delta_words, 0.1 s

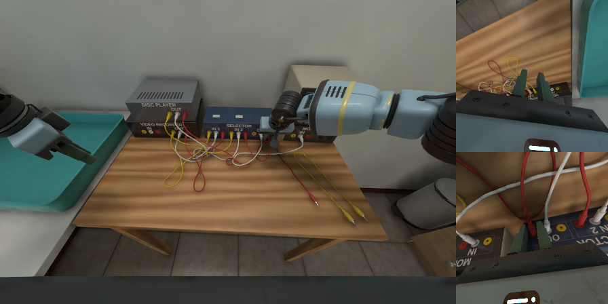R 171 434 466, 1 91 41, -100 -1 4, 21. L -336 276 229, 15 97 20, -82 0 57, 21. Base. Head 0 49. Camera 480, 0 75 66, 100 0 0

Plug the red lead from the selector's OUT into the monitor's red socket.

R right 1 up 1 near 1 tipaway 0 L right 0 B500500500
